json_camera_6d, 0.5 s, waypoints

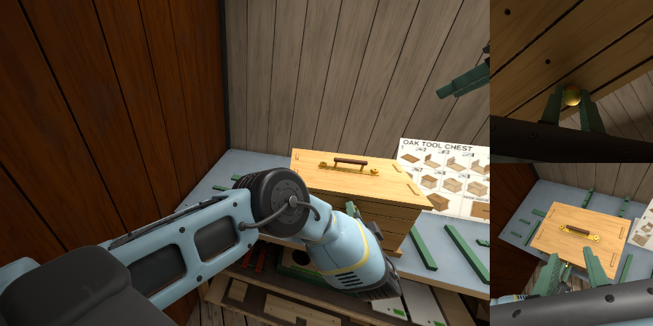R 401 -139 368, -21 28 94, 95 -16 26, 34. L 319 138 569, 26 -49 83, -64 -73 -23, 23. Base. Head 30 31. Camera 599, 0 -86 -51
{"right": {"position": [0.401, -0.139, 0.368], "rotation": [-0.220, -0.946, 0.238, 0.953, -0.156, 0.260], "gripper": 0.034}, "left": {"position": [0.319, 0.138, 0.569], "rotation": [-0.725, 0.466, 0.507, -0.637, -0.735, -0.234], "gripper": 0.023}, "base": [0.000, 0.000, 0.000], "head": [0.532, 0.537]}

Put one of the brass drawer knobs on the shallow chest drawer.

{"right": {"position": [0.401, -0.140, 0.368], "rotation": [-0.220, -0.946, 0.237, 0.953, -0.157, 0.260], "gripper": 0.034}, "left": {"position": [0.319, 0.137, 0.570], "rotation": [-0.723, 0.469, 0.508, -0.639, -0.733, -0.232], "gripper": 0.042}, "base": [0.000, 0.000, 0.000], "head": [0.530, 0.538]}
